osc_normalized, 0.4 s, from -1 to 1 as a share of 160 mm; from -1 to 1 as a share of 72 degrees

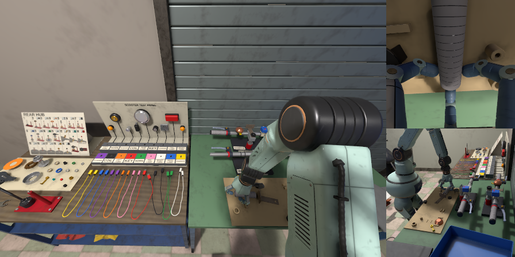R 359 -36 18, 1 6 -100, -81 59 3, 38, tips 0 -28 132, 23 14 132, -23 13 133. Base. Camera 58 207 740, 77 -2 -64, -3 -100 0

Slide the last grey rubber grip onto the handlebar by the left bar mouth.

[0.000, 0.000, 0.000, 0.000, 0.000, 0.000, 0.91, 0.000, 0.086, -0.042, -0.103, -0.061, -0.073, 0.106, -0.059, -0.076, 0.000, 0.000, 0.000]
